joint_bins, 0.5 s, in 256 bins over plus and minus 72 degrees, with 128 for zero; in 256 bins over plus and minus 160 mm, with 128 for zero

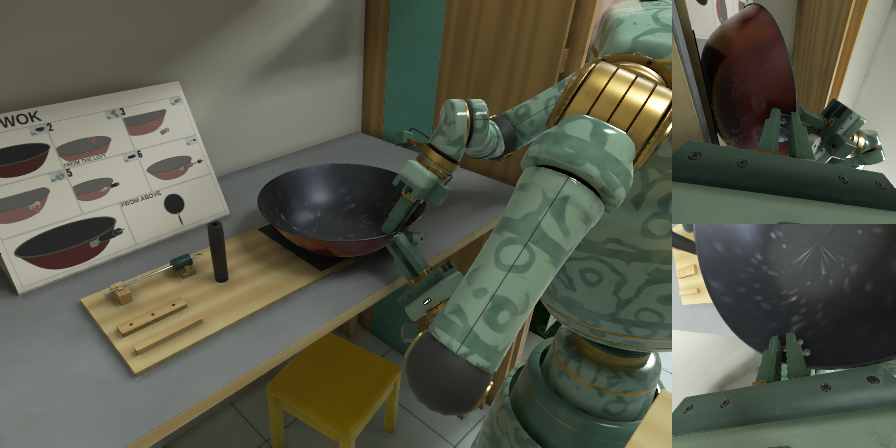R joints 58 -4 -76 109 67 -115 -45, 370 157 98, 35 39 -85, 0 -91 -42, 8. L joints 25 45 -92 103 31 113 -10, 348 171 77, 81 -19 56, -57 -3 82, 12. Torso joints 287. Base. Camera 24 830 537, 49 -71 -50, -82 -57 1

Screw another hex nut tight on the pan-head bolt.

128 128 128 128 128 128 128 15 139 126 114 126 127 141 176 28 128 128 128 128
